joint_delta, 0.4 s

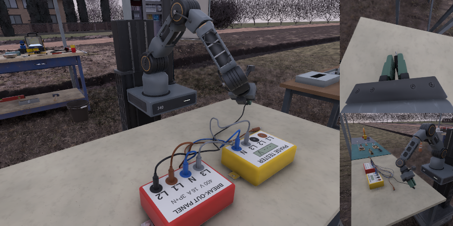R joints -7 38 100 57 64 36, 499 200 922, -16 74 -65, 93 34 15, 11. Torso joints 485. Base. Camera 995 -531 1231, -76 50 -40, 56 83 -3

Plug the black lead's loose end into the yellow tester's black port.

R503438455368513494489 B500500500
